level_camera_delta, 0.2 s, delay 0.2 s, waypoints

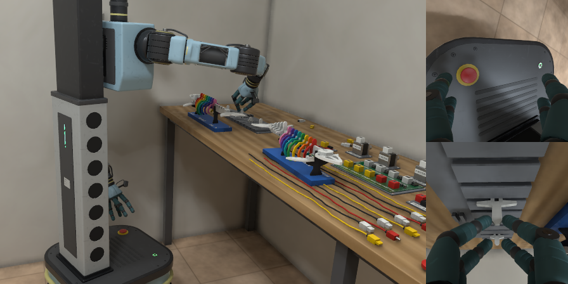R 142 349 1825, -24 82 52, -91 -1 -41, 12, tips 18 -14 131, 19 14 131, -19 14 131, -19 -14 131. L -354 828 1675, 48 85 -23, 56 -49 -67, 112, tips 19 66 131, 19 -66 131, -19 -66 131, -19 66 131. Base. Camera 1173, 1 27 96, 100 -5 0

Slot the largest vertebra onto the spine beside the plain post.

R500506500499500499488t500504499i500493498m500492497r500507497 L500500500501500501500 B500500500
